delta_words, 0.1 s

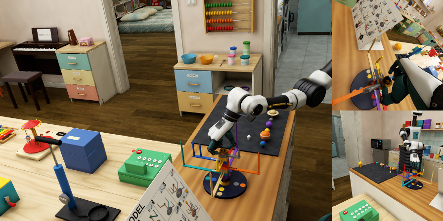R 125 730 986, 6 100 0, -94 6 -33, 27, tips 15 15 108, 17 71 109, 6 44 69, -10 42 60, -22 40 55. Base. Camera 894, -6 46 88, 99 13 0

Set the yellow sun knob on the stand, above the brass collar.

R up 22 close 1t501503499i500504499m500500504r500500501l500499503 B500500500
